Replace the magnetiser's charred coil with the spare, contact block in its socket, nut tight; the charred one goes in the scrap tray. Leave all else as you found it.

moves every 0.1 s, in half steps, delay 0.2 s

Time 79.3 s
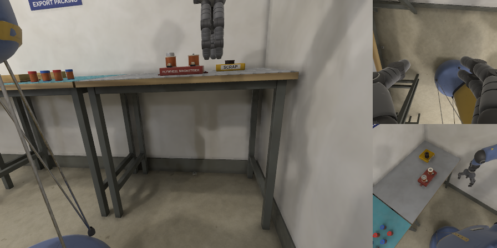C518 R517493390500600500484500401100t500438677i515560678m485560678e549344307

R497500500
R497504500
R497510500e503518494
R497516500e501526493
R497522500e501532493
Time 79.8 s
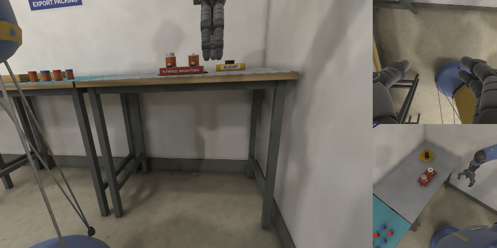C518 R517494390500600500484500401100t500438677i515560678m485560678e549344307

R497526500e501534496
R497534500e503542497
R497540500e503546497
R497546500e504552498
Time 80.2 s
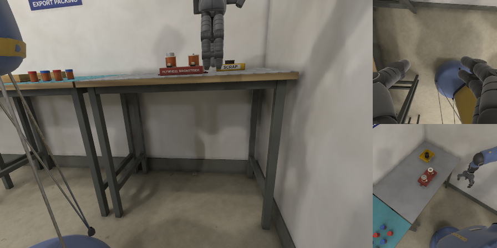C518 R517500390500600500484500401100t500438677i515560678m485560678e549350307

R497548500e506554500
R497544500e506550497
R499538499e503546494
R499534499e501542493
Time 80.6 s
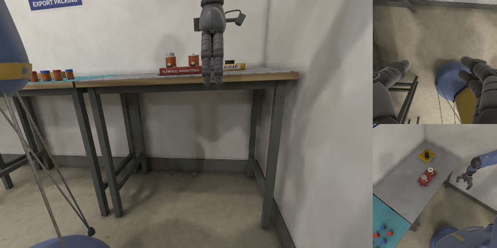C518 R517511390500600500484500401100t500438677i515560678m485560678e550360308

R497536500e501544496
R499538501e503546497
R499540501e503546497
R497540500e503546497
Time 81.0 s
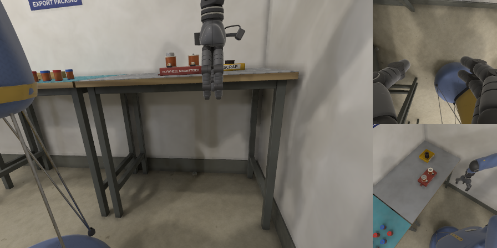C518 R517520390500600500484500401100t500438677i515560678m485560678e550369307

R497536500e501546496
R497536500e503546494
R497538500e501546496
R497540500e503548497
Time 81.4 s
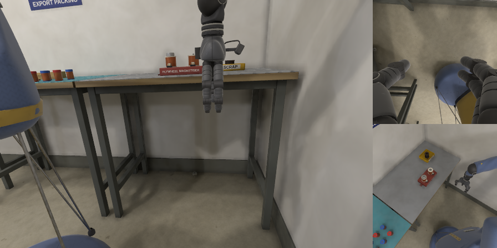C518 R517529390500600500484500401100t500438677i515560678m485560678e550378307

R499538499e501546496
R499540499e503548497
R497540500e503546497
R499538501e503546497
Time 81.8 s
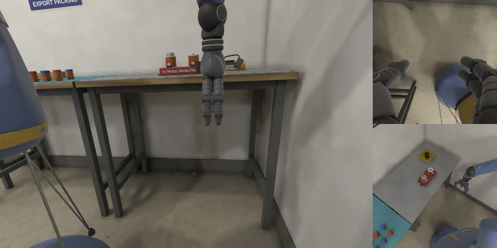C518 R517538390500600500484500401100t500438677i515560678m485560678e550387307

R499536501e501544496
R497540500e503548497
R497538500e503546497
R499536499e501544496
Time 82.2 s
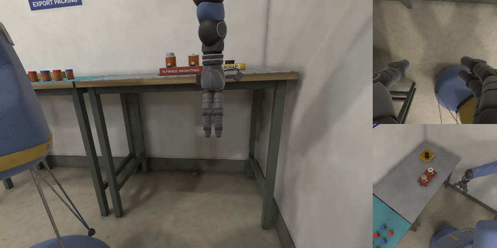C518 R517547390500600500484500401100t500438677i515560678m485560678e550397307

R499538499e503546497
R497534500e501544496
R499536501e501544496
R497540500e503546497
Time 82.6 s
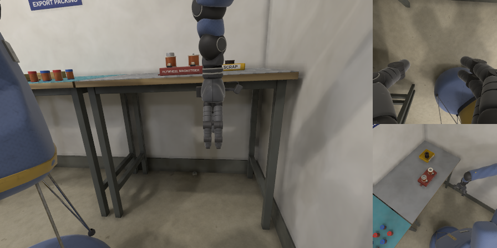C518 R517556390500600500484500401100t500438677i515560678m485560678e550406307

R497542500e504546498
R497536500e503544497
R500534500e501544496
R500536500e501544496
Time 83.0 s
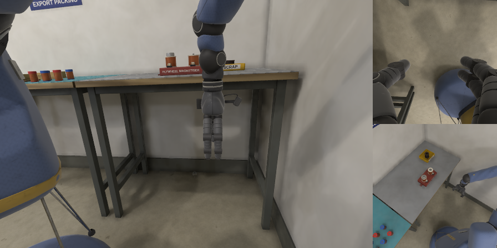C518 R517566390500600500484500401100t500438677i515560678m485560678e550417307

R497540500e503546497
R497540500e503546497
R499538499e503546497
R499536499e503544497
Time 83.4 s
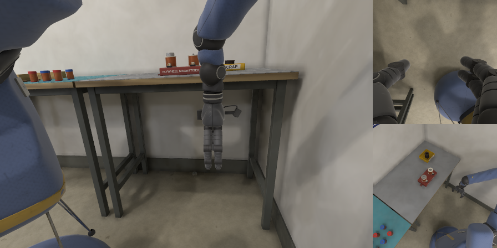C518 R517574390500600500484500401100t500438677i515560678m485560678e550424307

R497534500e503542497
R499534501e501540499
R499534501e500542497
R499534499e500544494
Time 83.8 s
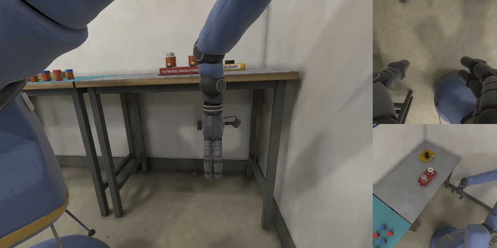C518 R517583390500600500484500401100t500438677i515560678m485560678e550432307

R499530499e498540493
R497524500e500534494
R497518500e501528496
R499512501e503520497
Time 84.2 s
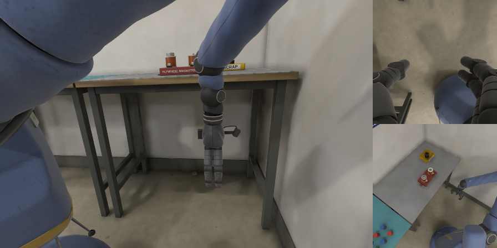C518 R517590390500600500484500401100t500438677i515560678m485560678e549440307

R500506500
R499502499
hold
hold
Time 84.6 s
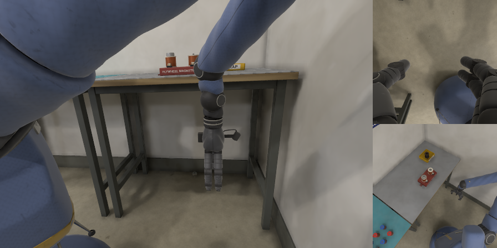C518 R517593390500600500484500401100t500438677i515560678m485560678e549444306

hold
R499500501
R499508501e501514499
R497520500e501526499
R499530499e501538496
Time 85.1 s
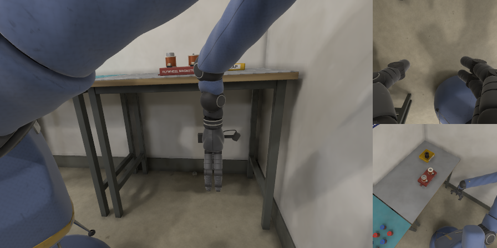C518 R517594390500600500484500401100t500438677i515560678m485560678e549445307

R500538500e503546497
R500548500e504552501
R497548500e506552503
R497542500e504548498
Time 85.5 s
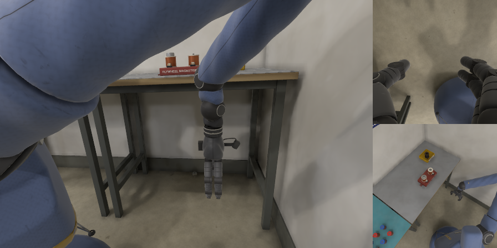C518 R517602390500600500484500401100t500438677i515560678m485560678e549451307

R500540500e503546497
R500538500e503544497
R499536501e501544499
R497538500e501546499
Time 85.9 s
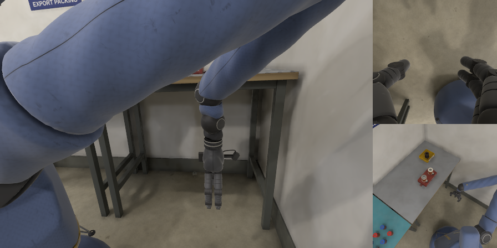C518 R517612390500600500484500401100t500438677i515560678m485560678e550461307

R499540499e503548497
R500536500e501544496
R500540500e501546499
R499540501e501546499
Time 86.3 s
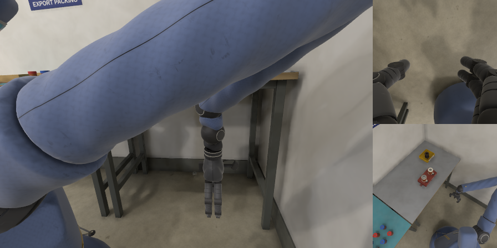C518 R517621390500600500484500401100t500438677i515560678m485560678e550470307

R497540500e503548497
R499538499e503546497
R500538500e503544497
R500536500e501544499
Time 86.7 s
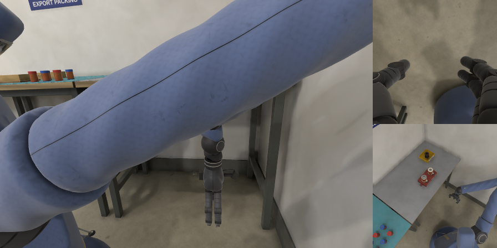C518 R517630390500600500484500401100t500438677i515560678m485560678e550480307

R499538499e501544499
R497534500e500542497
R499524501e498536493
R500512500e500522494
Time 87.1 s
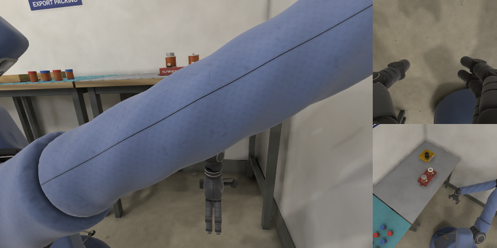C518 R517639389500600500484500401100t500438677i515560678m485560678e550488307

Re501510499
hold
hold
B501503501
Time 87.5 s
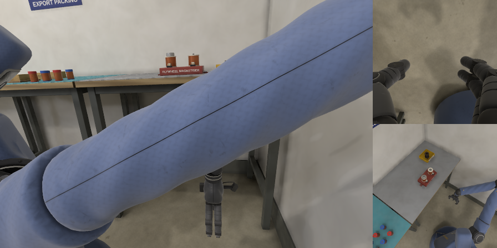C518 R517642390500600500484500401100t500438677i515560678m485560678e549493306

B503513506
B507528514
B510540520
B512547523
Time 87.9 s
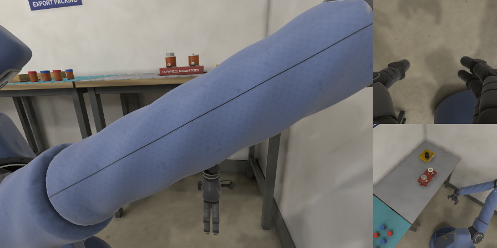C518 R514642395500600500485500401100t500438677i515560678m485560678e548493310

B512547523
B510539520
B507526513
B503511506
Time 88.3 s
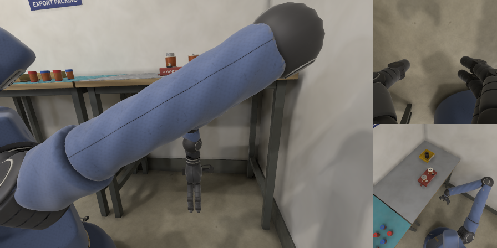C518 R499642422500600500492500400100t500438677i515560678m485560678e539493338

hold
hold
hold
R498510517500514506500t500507500i500495500m500495500e524546495
